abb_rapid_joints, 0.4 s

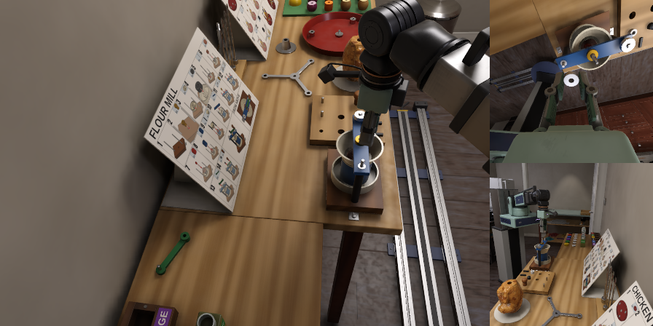R joints 19 99 46 45 -1 -99 -34, 565 -179 241, 0 -1 -100, 26 -96 1, 26. Torso joints 695. Camera 377 333 779, 48 -44 -76, -76 -64 -11
MoveAbsJ [18.9,98.7,45.6,45.5,-0.7,-98.6,-34.3], vmax, fine, tool0;
g_MoveTo 25.8;
Set_torso [695.2];

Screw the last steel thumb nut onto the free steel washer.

MoveAbsJ [17.5,96.9,38.3,38.2,-0.2,-96.8,-45.0], vmax, fine, tool0;
g_MoveTo 17.8;
